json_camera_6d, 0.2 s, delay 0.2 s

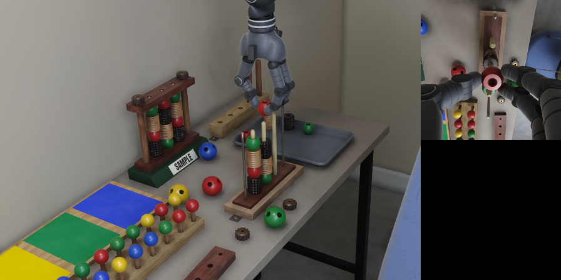R 125 -88 1448, 6 89 46, 81 22 -54, 23, tips 0 -24 176, 15 23 178, -15 21 178. Base. Camera 840, -7 -89 -46
{"arm": {"position": [0.125, -0.088, 1.448], "rotation": [0.579, -0.407, 0.707, 0.813, 0.219, -0.540], "gripper": 0.023, "thumb": [0.000, -0.024, 0.176], "index": [0.015, 0.023, 0.178], "middle": [-0.015, 0.021, 0.178]}, "base": [0.000, 0.000, 0.000]}

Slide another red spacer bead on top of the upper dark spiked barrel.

{"arm": {"position": [0.123, -0.083, 1.448], "rotation": [0.581, -0.402, 0.708, 0.812, 0.221, -0.541], "gripper": 0.008, "thumb": [0.000, -0.015, 0.173], "index": [0.015, 0.016, 0.176], "middle": [-0.015, 0.014, 0.176]}, "base": [0.000, 0.000, 0.000]}
